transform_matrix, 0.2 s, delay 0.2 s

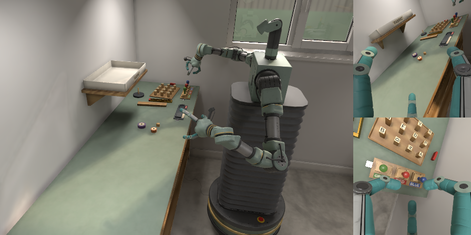R 518 -522 187, 41 -25 -88, -21 -96 17, 48, tips 0 -32 133, 27 16 132, -28 16 133. L 408 358 240, 68 -71 -18, -71 -70 4, 142, tips 0 82 147, 71 -41 147, -71 -41 147. Base. Camera 301 1469 875, 14 -87 -48, -99 -17 2
right matrix: 0.890 -0.206 0.406 0.518 -0.111 -0.963 -0.246 -0.522 0.442 0.174 -0.880 0.187; gripper: 0.048; thumb: 0.000 -0.032 0.133; index: 0.027 0.016 0.132; middle: -0.028 0.016 0.133
left matrix: 0.152 -0.713 0.684 0.408 -0.097 -0.700 -0.708 0.358 0.984 0.042 -0.175 0.240; gripper: 0.142; thumb: 0.000 0.082 0.147; index: 0.071 -0.041 0.147; middle: -0.071 -0.041 0.147
base: 0.000 0.000 0.000

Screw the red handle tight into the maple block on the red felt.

right matrix: 0.885 -0.186 0.427 0.517 -0.076 -0.962 -0.262 -0.520 0.460 0.199 -0.865 0.189; index: 0.028 0.015 0.132
left matrix: 0.151 -0.713 0.684 0.408 -0.097 -0.700 -0.708 0.358 0.984 0.041 -0.175 0.240
